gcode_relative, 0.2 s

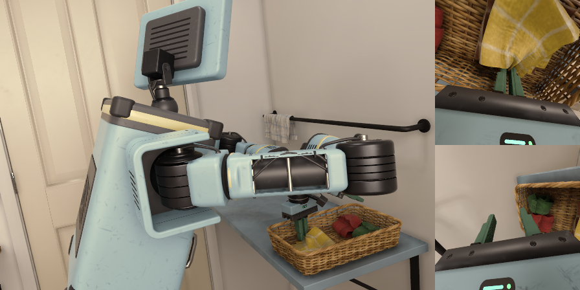R 599 -135 1004, 81 -2 -58, -58 2 -81, 49. L 482 16 837, 1 0 -100, -99 -16 -1, 7. Base. Camera -109 -891 1352, 35 92 -17, 92 -37 -13

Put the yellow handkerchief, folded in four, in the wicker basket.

T2 G91 G1 X-2.2 Y0.1 Z-0.6 A0.0 B0.1 C-3.7 S17.1
